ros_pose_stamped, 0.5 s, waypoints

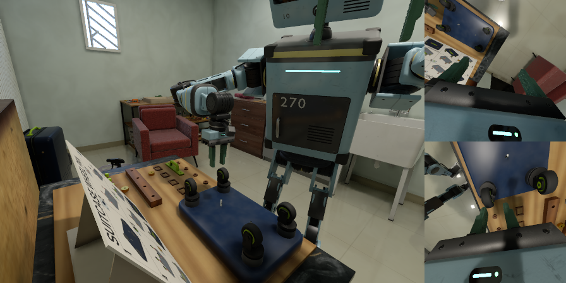R 378 -216 153, 2 1 -100, 94 -33 2, 34. L 485 118 512, 0 0 -100, 0 100 0, 110. Base. Camera 927 124 439, -79 -53 -31, -56 83 3
right_pose: {position: {x: 0.3785, y: -0.2161, z: 0.1530}, orientation: {x: 0.815, y: 0.579, z: 0.012, w: 0.001}}
right_gripper: {position: 0.0342}
left_pose: {position: {x: 0.4850, y: 0.1176, z: 0.5124}, orientation: {x: -0.001, y: 1.000, z: -0.001, w: 0.000}}
left_gripper: {position: 0.1100}
base: {forward: 0.0000, left: 0.0000, turn_left: 0.000}

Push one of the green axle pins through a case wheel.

right_pose: {position: {x: 0.4418, y: -0.3857, z: 0.1219}, orientation: {x: 0.893, y: 0.394, z: 0.215, w: -0.021}}
right_gripper: {position: 0.0302}
left_pose: {position: {x: 0.4845, y: 0.1169, z: 0.5127}, orientation: {x: -0.001, y: 1.000, z: -0.001, w: 0.001}}
